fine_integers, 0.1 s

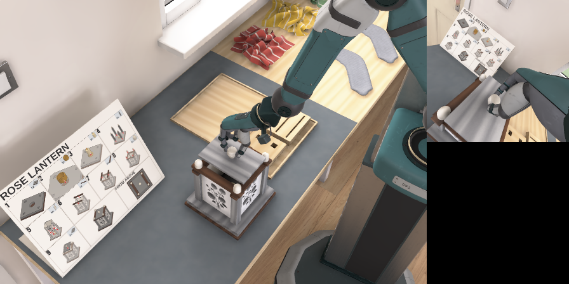R 166 -449 242, 18 -1 -98, -5 -100 0, 11, tips 15 28 124, 15 63 125, 7 45 62. Base. Camera 850 -122 1197, -55 -31 -77, -48 88 -1
16649,-44888,24214,31239,-803,2798,1132,1535,2775,12399,1537,6305,12529,685,4508,6245,0,0,0

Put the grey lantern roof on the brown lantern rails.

16631,-44862,23425,31244,-834,2752,0,1627,3782,12134,1685,5303,12234,682,4510,6319,21,0,4
